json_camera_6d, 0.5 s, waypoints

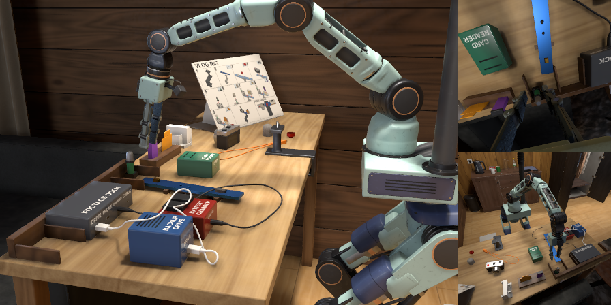R -229 -40 1384, -20 91 36, -29 29 -91, 40. Base. Camera 506, -1 -95 -30
{"arm": {"position": [-0.229, -0.040, 1.384], "rotation": [0.936, 0.282, -0.210, -0.292, 0.294, -0.910], "gripper": 0.040}, "base": [0.000, 0.000, 0.000]}

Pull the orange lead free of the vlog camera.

{"arm": {"position": [-0.116, -0.063, 1.492], "rotation": [0.504, 0.400, -0.766, -0.861, 0.159, -0.483], "gripper": 0.030}, "base": [0.000, 0.000, 0.000]}
